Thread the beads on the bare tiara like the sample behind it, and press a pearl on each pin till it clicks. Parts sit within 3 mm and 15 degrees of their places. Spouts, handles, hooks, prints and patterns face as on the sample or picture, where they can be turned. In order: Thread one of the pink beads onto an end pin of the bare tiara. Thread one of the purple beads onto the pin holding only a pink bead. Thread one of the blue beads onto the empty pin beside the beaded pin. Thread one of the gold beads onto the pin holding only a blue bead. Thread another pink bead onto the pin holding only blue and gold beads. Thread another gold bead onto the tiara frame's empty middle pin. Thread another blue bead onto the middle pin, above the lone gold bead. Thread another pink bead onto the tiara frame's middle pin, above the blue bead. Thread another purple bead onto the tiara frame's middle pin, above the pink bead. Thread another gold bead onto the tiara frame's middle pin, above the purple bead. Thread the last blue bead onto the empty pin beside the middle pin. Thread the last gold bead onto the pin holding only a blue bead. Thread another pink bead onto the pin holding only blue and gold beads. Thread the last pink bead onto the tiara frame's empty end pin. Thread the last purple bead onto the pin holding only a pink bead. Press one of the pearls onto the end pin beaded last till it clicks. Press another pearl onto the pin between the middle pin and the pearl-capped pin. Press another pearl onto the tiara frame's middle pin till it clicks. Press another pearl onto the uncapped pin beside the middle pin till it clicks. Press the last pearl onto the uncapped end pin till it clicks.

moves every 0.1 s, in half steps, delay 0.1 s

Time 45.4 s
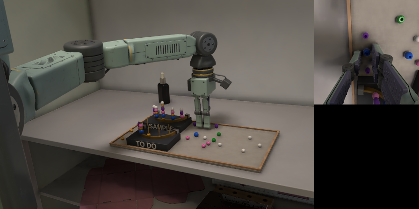C517 R532596501500600500454500411020e454532455

hold
hold
R499498499
R490484495
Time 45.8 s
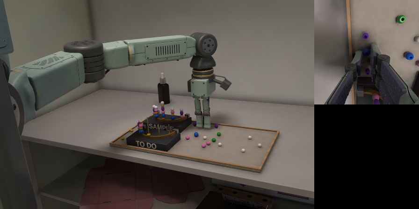C517 R532597501500600500454500411013e454533455

R479468489
R457446477
R434430463
R412420450
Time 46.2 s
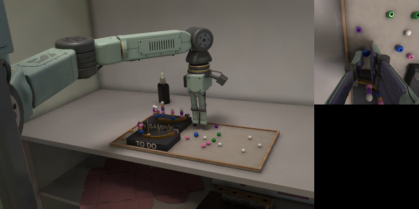C517 R527591498500600500454500411013e447529456

R401426444
R395442441
R393460438e383482487
R402482442
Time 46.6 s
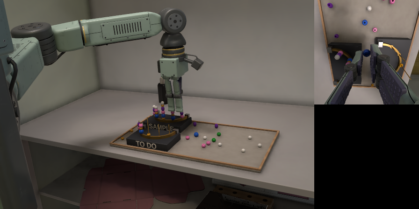C517 R504574485501600501454501411013e415519456

R413496452
R435504464
R459504475
R479506486
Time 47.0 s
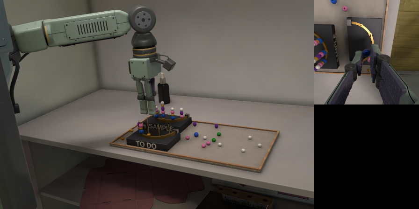C517 R489573477501600501454501411013e402519452

R493508495
R500512500
R501512501
hold
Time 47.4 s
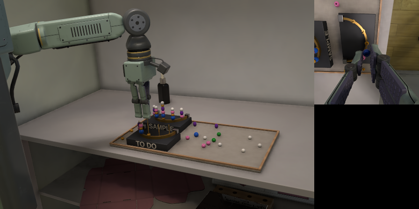C517 R487575475500600500454500411013e399520452

R500502500
hold
hold
R500512500
R500524500
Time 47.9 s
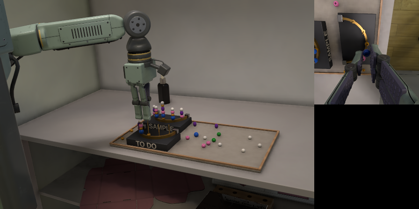C517 R487576475500600500454500411013e399520452

R500534500
R500536500
R499536499
R500532500
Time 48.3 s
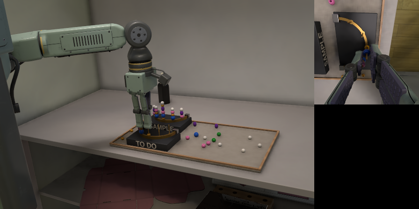C517 R487584475500600500454500411013e399524452

R500522500
R500512500500500500508
R500504500
hold
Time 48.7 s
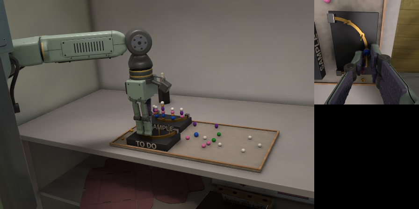C517 R487587475500600500454500411017e399525452

hold
R500498500
R500482500
R500464500
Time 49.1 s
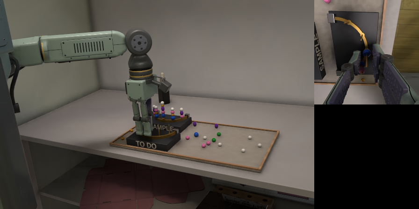C517 R487586475500600500454500411021e399525452

R500446500
R500438500500500500496
R504452499
R513472496500496500500
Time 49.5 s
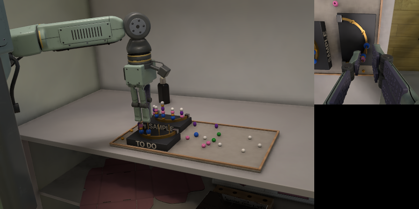C517 R487575475501600500454501411019e399520452

R542488489500488500500
R572500481500480500500
R596520473500474500500
R608542470500470500500
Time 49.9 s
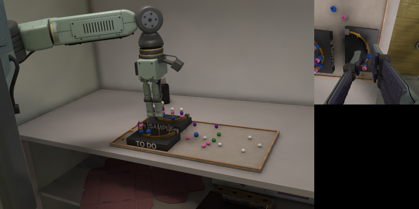C517 R498574472500600500463500407017e407518454

R611564470500470500500
R605576473500472500500
R576568480501480499500
R549550486501486499500
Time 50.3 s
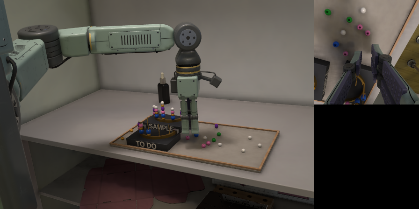C517 R520587466500600499484499401017e428522457

R522526494
hold
R500502500
hold
